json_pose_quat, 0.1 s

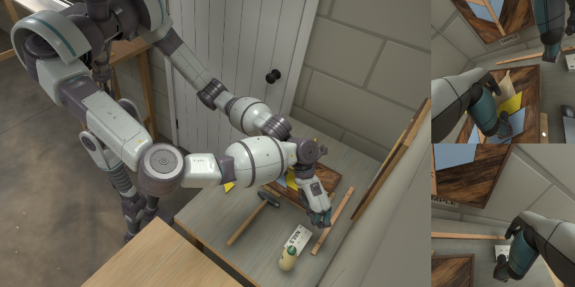R 853 -52 945, 1 0 -100, 76 -65 0, 28, tips 24 25 134, 25 92 135, 9 55 93. L 741 122 906, -6 0 -100, -90 -44 6, 28, tips 24 -25 133, 24 -92 135, 9 -54 93. Base. Camera 804 -719 1897, -30 62 -73, 89 46 3
{"right": {"position": [0.853, -0.052, 0.945], "rotation": [0.001, 0.909, 0.417, 0.003], "gripper": 0.028, "thumb": [0.024, 0.025, 0.134], "index": [0.025, 0.092, 0.135], "middle": [0.009, 0.055, 0.093]}, "left": {"position": [0.741, 0.122, 0.906], "rotation": [0.019, 0.847, -0.531, -0.025], "gripper": 0.028, "thumb": [0.024, -0.025, 0.133], "index": [0.024, -0.092, 0.135], "middle": [0.009, -0.054, 0.093]}, "base": [0.000, 0.000, 0.000]}

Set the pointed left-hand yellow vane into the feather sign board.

{"right": {"position": [0.842, -0.050, 0.942], "rotation": [0.000, 0.884, 0.467, 0.003], "gripper": 0.031, "thumb": [0.024, 0.024, 0.134], "index": [0.024, 0.093, 0.136]}, "left": {"position": [0.745, 0.159, 0.910], "rotation": [0.012, 0.805, -0.592, -0.019], "gripper": 0.030, "thumb": [0.024, -0.023, 0.135], "index": [0.024, -0.094, 0.136], "middle": [0.009, -0.054, 0.092]}}
